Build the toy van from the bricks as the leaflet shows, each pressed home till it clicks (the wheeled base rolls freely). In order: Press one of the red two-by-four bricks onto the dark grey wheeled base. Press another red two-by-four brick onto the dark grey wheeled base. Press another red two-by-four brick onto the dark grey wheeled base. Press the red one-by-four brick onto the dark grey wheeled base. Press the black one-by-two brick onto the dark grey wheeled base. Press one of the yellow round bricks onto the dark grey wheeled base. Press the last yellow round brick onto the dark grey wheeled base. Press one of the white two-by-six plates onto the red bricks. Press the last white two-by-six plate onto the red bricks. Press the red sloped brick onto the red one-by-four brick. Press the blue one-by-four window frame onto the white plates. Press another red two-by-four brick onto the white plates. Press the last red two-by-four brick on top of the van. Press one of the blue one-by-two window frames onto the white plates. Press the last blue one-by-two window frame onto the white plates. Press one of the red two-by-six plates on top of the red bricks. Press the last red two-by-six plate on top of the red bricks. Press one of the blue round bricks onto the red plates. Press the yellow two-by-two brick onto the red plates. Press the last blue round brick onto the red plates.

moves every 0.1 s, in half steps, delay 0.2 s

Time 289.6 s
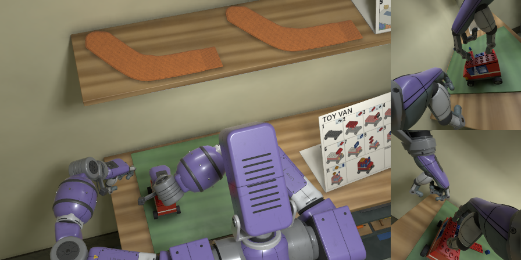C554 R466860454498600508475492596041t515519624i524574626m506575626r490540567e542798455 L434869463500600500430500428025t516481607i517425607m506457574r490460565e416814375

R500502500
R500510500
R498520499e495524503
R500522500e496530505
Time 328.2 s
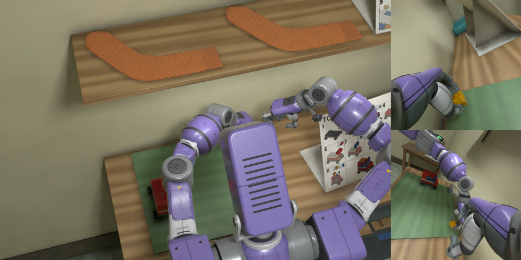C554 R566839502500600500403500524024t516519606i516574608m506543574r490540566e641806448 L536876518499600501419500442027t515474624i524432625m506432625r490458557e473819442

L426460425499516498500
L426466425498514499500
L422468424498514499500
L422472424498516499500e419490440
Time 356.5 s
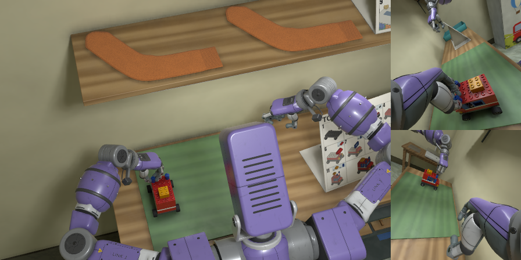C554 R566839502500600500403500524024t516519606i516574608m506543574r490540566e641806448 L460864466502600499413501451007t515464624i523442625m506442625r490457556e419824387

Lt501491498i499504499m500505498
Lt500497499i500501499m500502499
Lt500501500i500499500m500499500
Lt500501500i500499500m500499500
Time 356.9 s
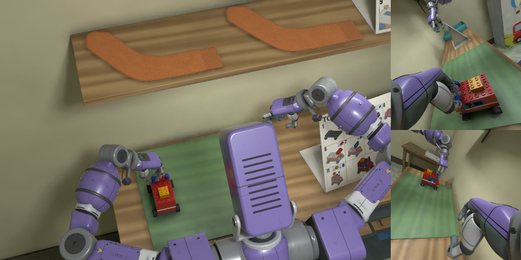C554 R566839501500600500403500524024t516519606i516574608m506543574r490540566e641806448 L461864466502600499413501451008t515464624i524441625m506441626r490457556e419824387

Lt500502500i500498500m500498500
Lt500502500i500498500m500497500
Lt500506500i500494500m500493500r500501502
Lt500507500i500494500m500493500r500501505
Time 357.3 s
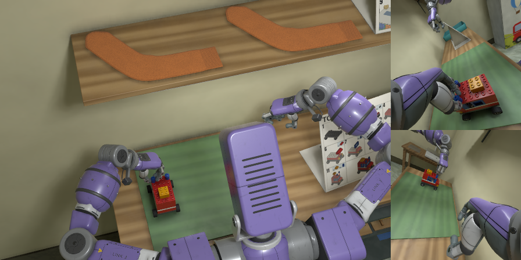C554 R566839502500600500403500524024t516519606i516574608m506543574r490540566e641806448 L461864466502600499413501451013t515467624i524439625m506439626r490457556e419824387

Lr500503506
Lr500502507
L500496500
L500480500502496501500r500500503
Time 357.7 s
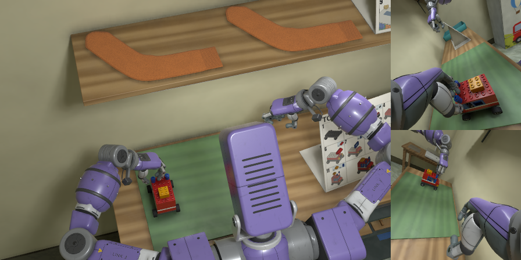C554 R566839502500600500403500524024t516519606i516574608m506543574r490540566e641806448 L461864466502600499413501451026t515473624i524433625m506432626r490460563e419824387

L500464500502490501500m500501500
L501456502501484502500r500500501
L501460504501482502500
L501474504
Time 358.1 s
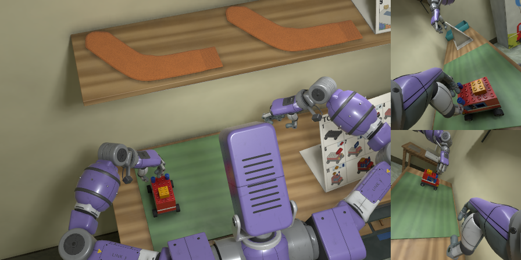C554 R566839501500600500403500524024t516519606i516574608m506543574r490540566e641806448 L461858466501600500416501445026t515474624i524433625m506433626r490460565e418822386

L499490502500496500500
hold
hold
Li500499500
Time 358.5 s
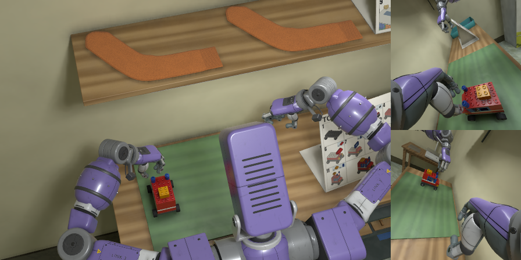C554 R566839502500600500403500524024t516519606i516574608m506543574r490540566e641806448 L461855466500600500419501441026t515474624i524433625m506433626r490460566e418821386

Lt515494500i501488502m500495501r500500502
Lt539477492i502464498m500472504r500501516
Lt549458477i502444487m499440496r497475547
Lt536444462i501444475m498428480r493424547
Lt503442455i501462476m498450478r493402517
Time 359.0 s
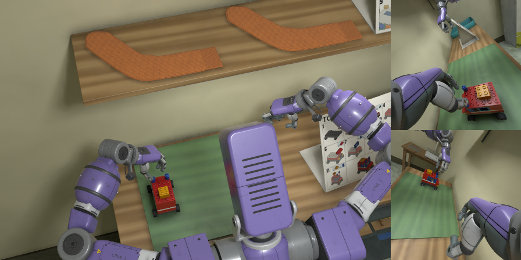C554 R566839502500600500403500524024t516519606i516574608m506543574r490540566e641806448 L461855466500600500419501441042t561444611i526386620m506388628r488451602e418821386

Lt488461470i501481483r496425487
Lt490484488i500495496m499490491
Lt499502502i497506507m499502502r500491492
Lt498515511i491537525m499539518r500517511
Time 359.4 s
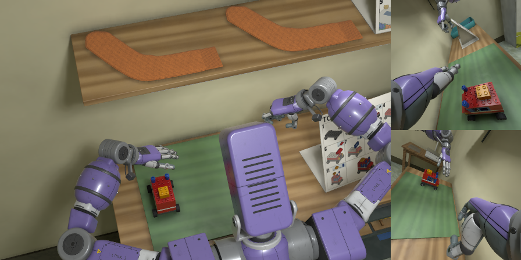C554 R566839502500600500403500524024t516519606i516574608m506543574r490540566e641806448 L461855466500600500419501441027t559398575i527359599m504352607r483362604e418821386

Lt488528513i491569527m500588507r504570513
Lt476540507i495578515m502593469r507596480
Lt469542495i499557501m503560450r506574453
Lt477530493i500529496m502520462r504530453
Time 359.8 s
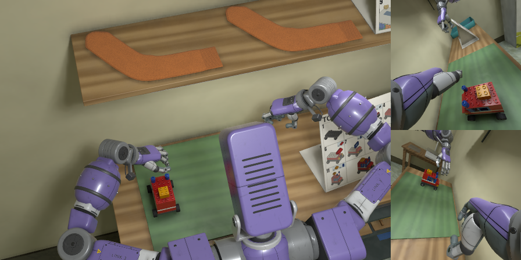C554 R566839502500600500403500524024t516519606i516574608m506543574r490540566e641806448 L461855466500600500419501441000t541431588i517434628m505448600r488447602e418821386

Lt487515495i500508498r501504478
Lt495505498i500504499m500501496r500500492
L501502498i500502500
L502516499499498502500t498502499
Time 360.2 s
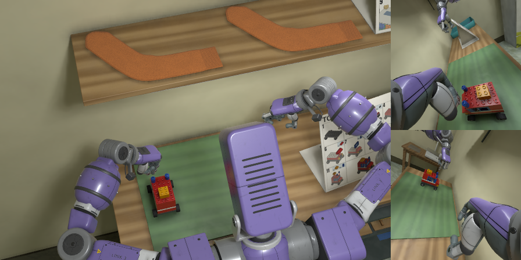C554 R566839502500600500403500524024t516519606i516574608m506543574r490540566e641806448 L461855466500600500419501441000t524454582i517450625m506456575r490460568e418821386

L502528499i500501500
L501528498t498501499
L498522499
L500516500
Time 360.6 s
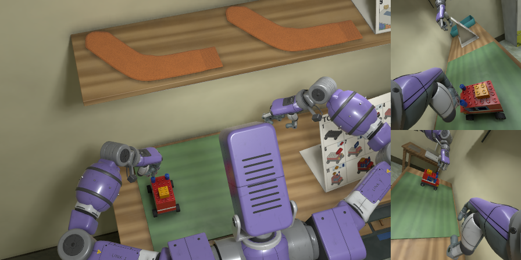C554 R566839502500600500403500524024t516519606i516574608m506543574r490540566e641806448 L461859466500600500420500440000t522455581i517451625m506456575r490460566e418823385

L500514500i500501500
hold
Li500498501
L498508499e499492498
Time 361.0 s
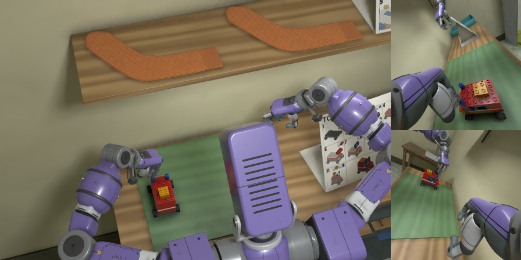C554 R567839501500600500403500524024t516519606i516574608m506543574r490540566e641806448 L461860466500600501420500440000t521456580i518454624m506456574r490460566e418823385

L498504499e499492498
L498502499i499497501
L498500499
L500494500i499498501
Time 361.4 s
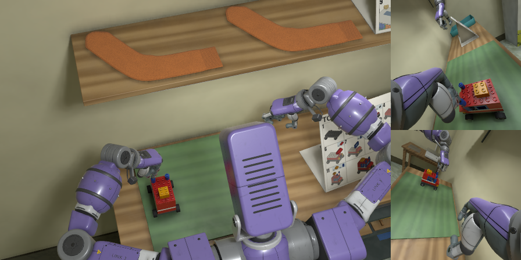C554 R566839501500600500403500524024t516519606i516574608m506543574r490540566e641806448 L461860466500600500420500440000t521456580i517453624m506456574r490460566e418822385

L500488500
L500478500i500501500
L500474500
L500480500
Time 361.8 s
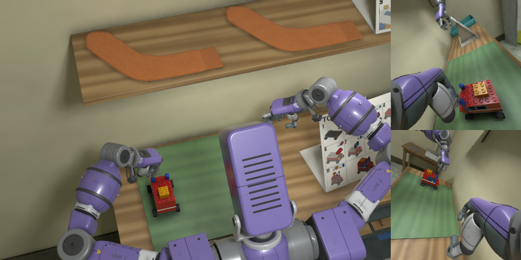C554 R566839502500600500403500524024t516519606i516574608m506543574r490540566e641806448 L461857466500600500420500440000t521456580i517452625m506456574r490460566e418821385

hold
hold
hold
L525498507500490500500
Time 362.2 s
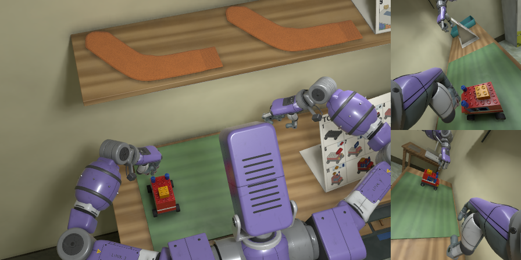C554 R566839502500600500403500524024t516519606i516574608m506543574r490540566e641806448 L461855466500600500420500440000t521456580i517452624m506456574r490460566e418821385

L551494512500478500500
L560498515500476500500
L551502512501480498500
L529504508501488498500
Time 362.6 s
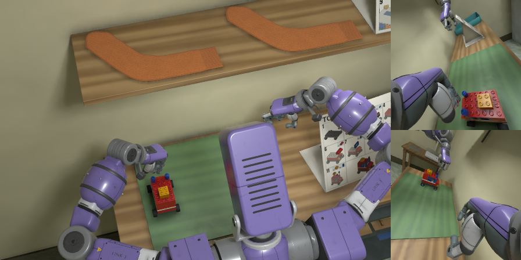C554 R567839502500600500403500524024t516519606i516574608m506543574r490540566e641806448 L469854468500600500427500432000t521456580i517452624m506456574r490460566e419821388

L512502503
hold
hold
L498516499
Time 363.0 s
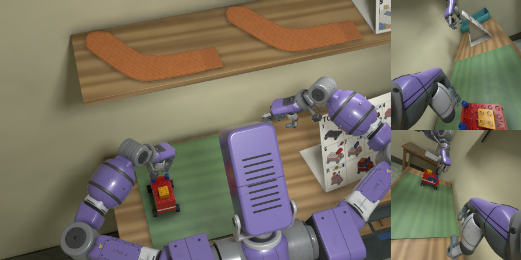C554 R566839502500600500403500524024t516519606i516574608m506543574r490540566e641806448 L472855469500600500431500428000t521456580i517452624m506456574r490460566e419821390

L498528499
L498528499499500502500
L500520500
L500514500
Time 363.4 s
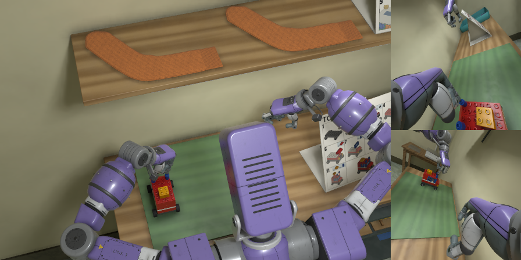C554 R566839502500600500403500524024t516519606i516574608m506543574r490540566e641806448 L472859469500600500431500428000t521456580i517452624m506456574r490460566e419822389

L501514498
hold
hold
L496508499
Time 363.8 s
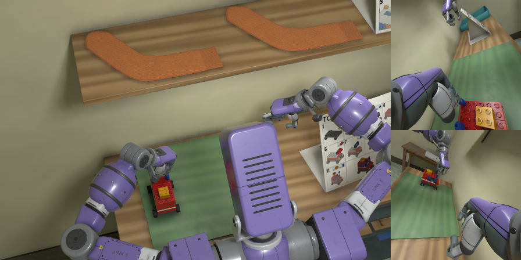C554 R567839501500600500403500524024t516519606i516574608m506543574r490540566e641806448 L473860469500600500431500428000t521456580i518455623m506456574r490460566e419823389

L496504499
L496502499i499497501
L498500499i499497501
L498496499
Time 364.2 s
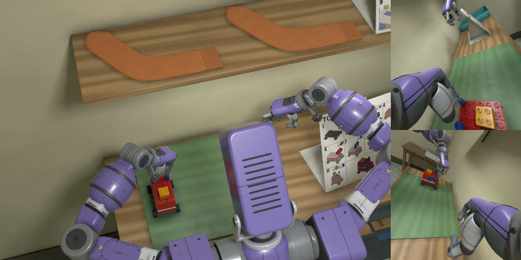C554 R567839501500600500403500524024t516519606i516574608m506543574r490540566e641806448 L472860469500600500431500428000t521456580i517453624m506456574r490460566e419823389

L500488500i500497501
L500478500i500499500
L500472500i500501500e499486502
L500482500e499486502
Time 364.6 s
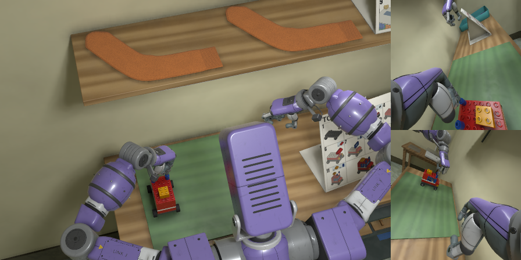C554 R566839502500600500403500524024t516519606i516574608m506543574r490540566e641806448 L472857469500600500431500428000t521456580i517451625m506456574r490460566e419822389

hold
L500500500
hold
L497500503
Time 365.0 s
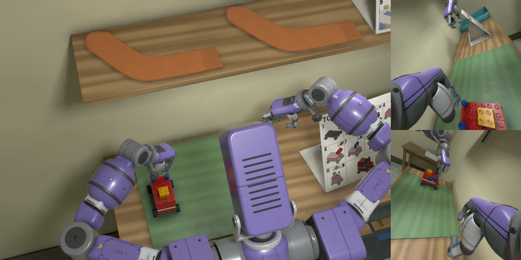C554 R566839502500600500403500524024t516519606i516574608m506543574r490540566e641806448 L472855469499600500431499428000t521456580i517452625m506456574r490460566e419820390

L482500512
L462500524
L440500537501498498500
L422500546
L417500549
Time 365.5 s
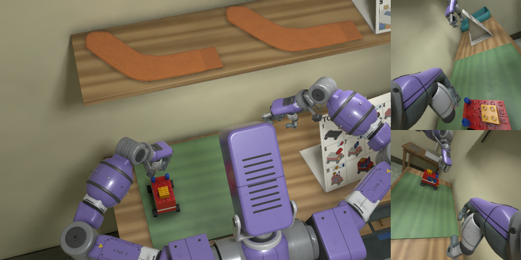C554 R566839501500600500403500524024t516519606i516574608m506543574r490540566e641806448 L467855472500600500431500428000t521456580i517452625m506456574r490460566e419821391

L422500546
L437500538
L452500528
L475500514
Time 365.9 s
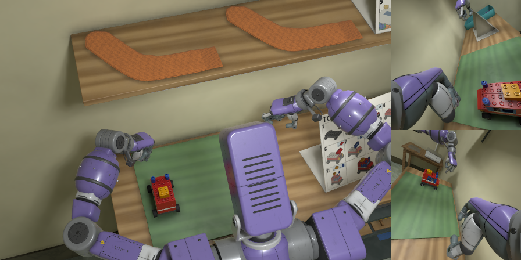C554 R566839502500600500403500524024t516519606i516574608m506543574r490540566e641806448 L450855483501600500431501427000t521456580i517452625m506456574r490460566e421821396

L492500506
hold
hold
hold
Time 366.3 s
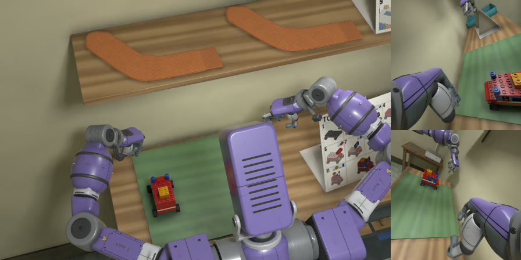C554 R566839501500600500403500524024t516519606i516574608m506543574r490540566e641806448 L446855485501600500431500427000t521456580i517452625m506456574r490460566e422821398

hold
hold
hold
hold
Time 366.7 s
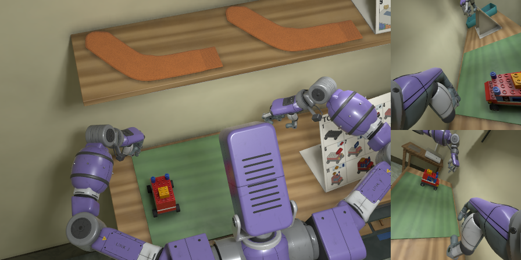C554 R566839502500600500403500524024t516519606i516574608m506543574r490540566e641806448 L446855485500600500431500427000t521456580i517452625m506456574r490460566e422821397

hold
hold
hold
hold
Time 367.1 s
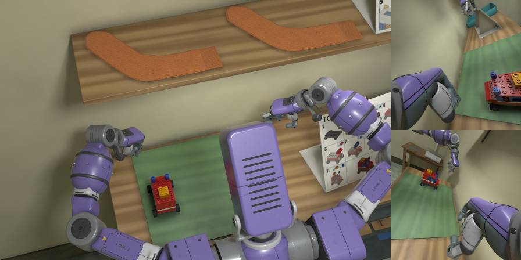C554 R566839502500600500403500524024t516519606i516574608m506543574r490540566e641806448 L446855485500600500431500427000t521456580i517452625m506456574r490460566e422821397

done
